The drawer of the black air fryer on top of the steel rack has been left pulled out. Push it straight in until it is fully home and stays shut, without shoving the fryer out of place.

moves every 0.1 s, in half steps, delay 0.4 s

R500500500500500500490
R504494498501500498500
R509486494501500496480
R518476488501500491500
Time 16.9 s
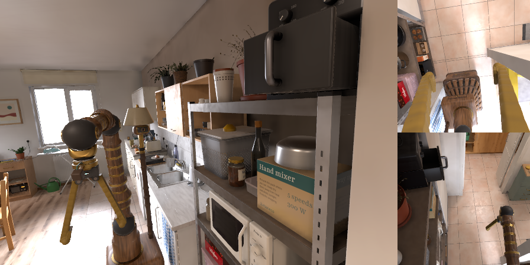C509 R410599394500600500410500457140

R527464482505500486472
R536450477507500480500
R546438469507500476478
R556426466508500471500
R561420462510500468486
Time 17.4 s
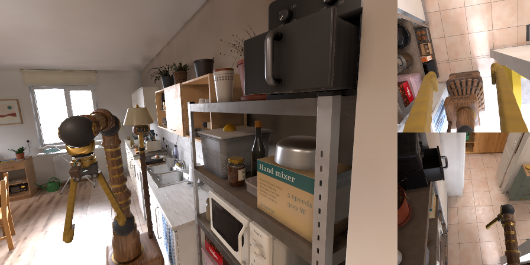C509 R412595392504600501410504457126

R565416460510500465500
R565416460510500465484
R565414463510500465500
R568416463510500465484
R568414463510500465500
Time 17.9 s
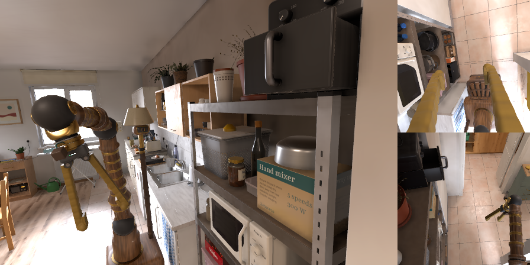C509 R426577383528596508414528458092

R568414463511500464485
R569414465512500462500
R570414467511500461485
R570414467509500463500
R572414468511500464484
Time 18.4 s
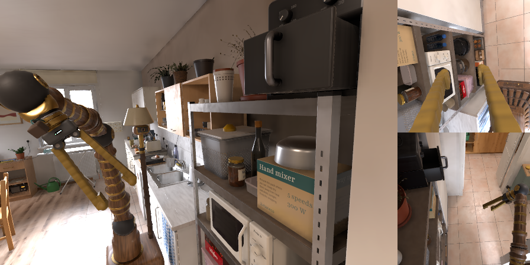C509 R444554373553583515425554462068

R574414469512500462500
R574414472512500462484
R574414472511500461500
R576414473511500461485
R576414476512500462500
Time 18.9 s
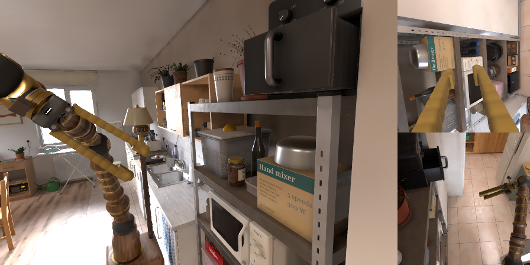C509 R462531364575563521445577467042

R578414479512500462484
R579414482511500461500
R582414485511500461484
R586418490512500462500
R587420495512500462500
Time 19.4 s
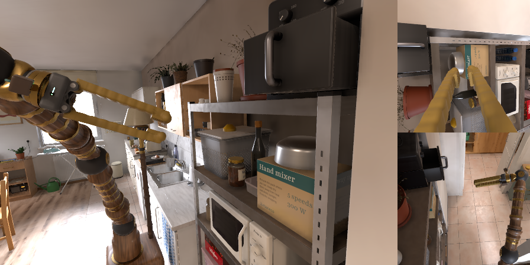C509 R482508358589537526470592474019

R585426504512500462500
R580438508510500465500
R570448515508502471500
R556464518507502476500
R542476520506502482500
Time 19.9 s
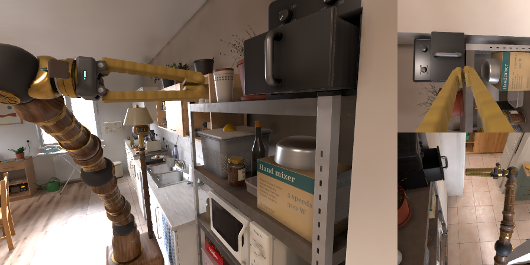C509 R504487356596506528499598482000

R528488512505502489500
R516492509
hold
R500498500500502500500
R500500500
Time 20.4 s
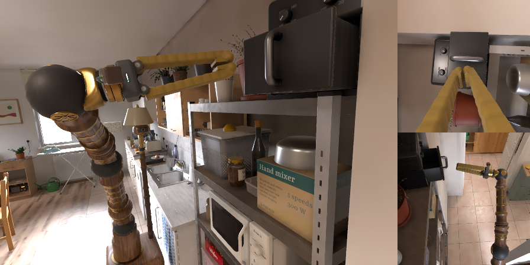C509 R519478360595484528520597489000

hold
hold
R507498505
R516498512
R526498519
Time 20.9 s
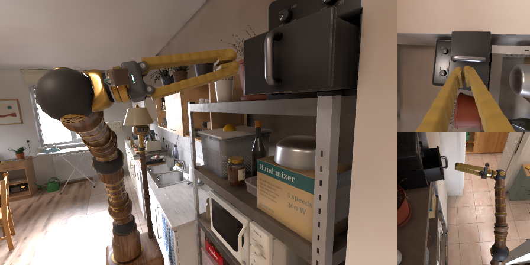C509 R520477361595483527521597489000

R534498524
R542498530
R545498534
R546498532
R547500534
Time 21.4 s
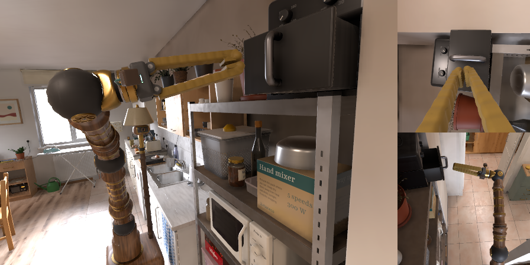C509 R524477363595483527521597489000

R547500531
R547498534
R547500534
R547500534
R546500532
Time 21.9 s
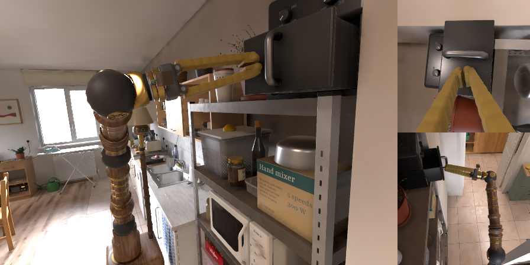C509 R537477372595482527521597489000

R546498532
R544498531
R539500528
R533500523
R526500519
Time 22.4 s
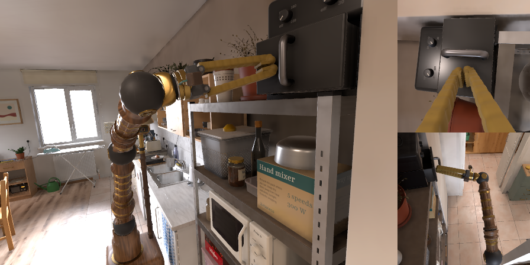C509 R549477381595483527521597489000

R521500515
R518500513
R515500510
R511498508
R507498505
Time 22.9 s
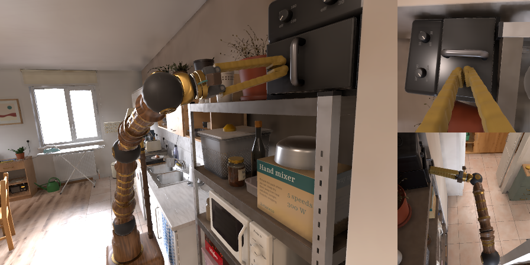C509 R559477387595483527521597489000

hold
R500500500
hold
R500500500500500500523
R495498497
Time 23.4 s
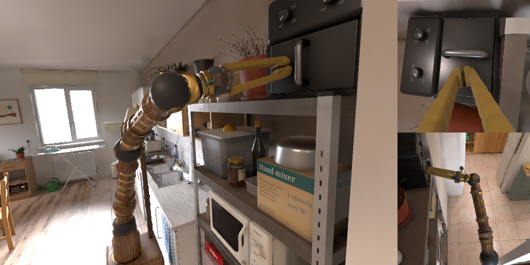C509 R562477389595483527521597489000

R487498494500500500540
R476500485500500500540
R465500477500500500540
R456500469500500500540
R450498467500500500540
R446498462500500500540
R445498463500500500540
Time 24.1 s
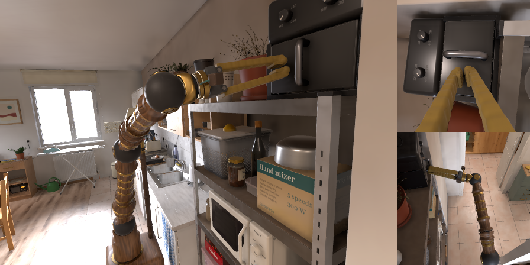C509 R558477387595483527521597489008

R446500462500498500540
R447500465498498499540
R448502463498500499540
R450496470500500500540
R458498473500500500540
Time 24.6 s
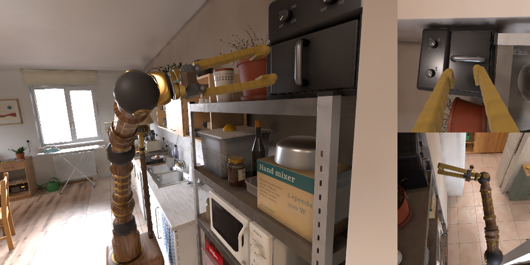C509 R544476377595483527521597489052

R469500478501500498540
R477500484501500498540
R484500488500500500538
hold
R498500499
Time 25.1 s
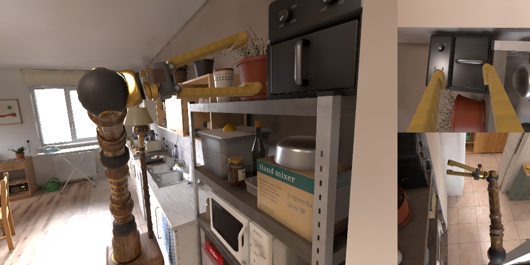C509 R532476369595483527521597489097

hold
hold
hold
hold
hold
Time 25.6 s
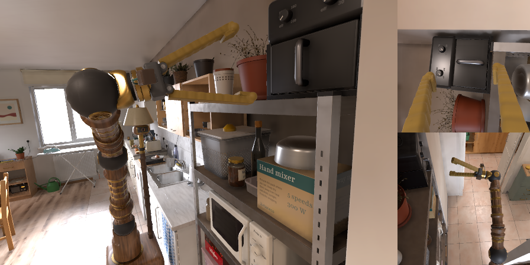C509 R529477367595483527521597489140

hold
hold
hold
hold
hold
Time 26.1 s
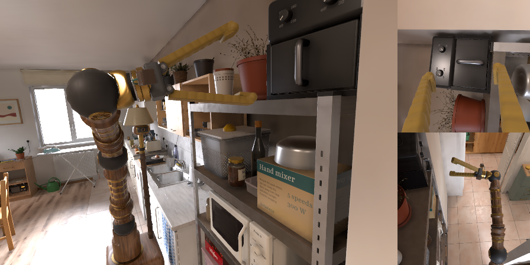C509 R529477367595483527521597489140

hold
hold
hold
hold
hold
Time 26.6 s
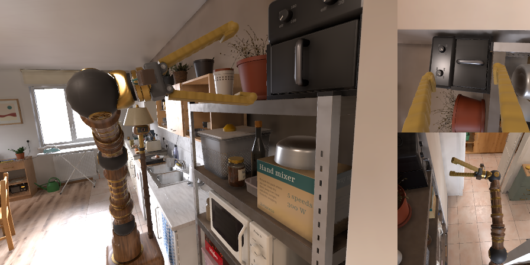C509 R529477367595483527521597489140

done
